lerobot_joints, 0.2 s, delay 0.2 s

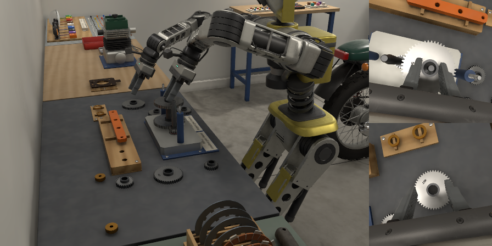R joints 81 70 -89 108 -116 60 45, 510 -328 72, 50 1 -86, 1 -100 -1, 51. L joints 113 5 -108 107 -103 75 107, 427 -38 139, 50 2 -86, 3 -100 0, 31. Torso joints 372. Base. Camera 710 1248 648, -23 -88 -42, -97 26 -1
{"right_j1.pos": 80.7, "right_j2.pos": 69.7, "right_j3.pos": -89.1, "right_j4.pos": 108.3, "right_j5.pos": -116.2, "right_j6.pos": 60.4, "right_j7.pos": 44.7, "right_grip.pos": 46, "left_j1.pos": 113.2, "left_j2.pos": 5.2, "left_j3.pos": -108.5, "left_j4.pos": 107.5, "left_j5.pos": -102.6, "left_j6.pos": 75.0, "left_j7.pos": 106.7, "left_grip.pos": 28, "t1.pos": 372.4, "forward.pos": 0.0, "left.pos": 0.0, "turn_left.pos": 0.0}

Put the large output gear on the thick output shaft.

{"right_j1.pos": 80.7, "right_j2.pos": 69.8, "right_j3.pos": -89.1, "right_j4.pos": 108.4, "right_j5.pos": -116.2, "right_j6.pos": 60.4, "right_j7.pos": 44.8, "right_grip.pos": 46, "left_j1.pos": 108.9, "left_j2.pos": 3.4, "left_j3.pos": -112.9, "left_j4.pos": 107.5, "left_j5.pos": -108.4, "left_j6.pos": 72.5, "left_j7.pos": 110.9, "left_grip.pos": 19, "t1.pos": 372.7, "forward.pos": 0.0, "left.pos": 0.0, "turn_left.pos": 0.0}
